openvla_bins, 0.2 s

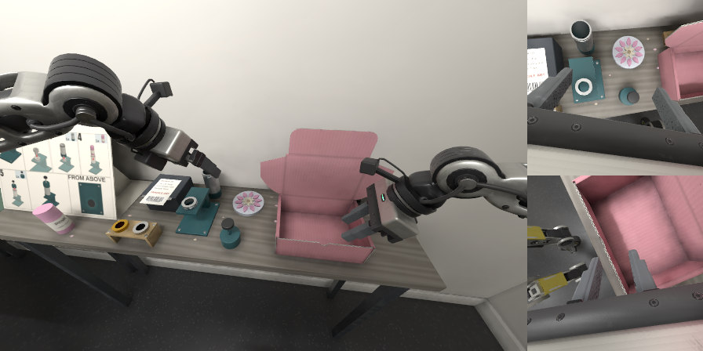R 191 116 394, -44 58 69, 34 -60 73, 37. L -157 -24 395, 23 35 91, 90 27 -34, 110. Base. Head 6 39. Camera 473, 0 -78 -63

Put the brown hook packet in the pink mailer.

123 140 131 126 109 111 76 128 128 128 128 128 128 255 128 128 128 128 128
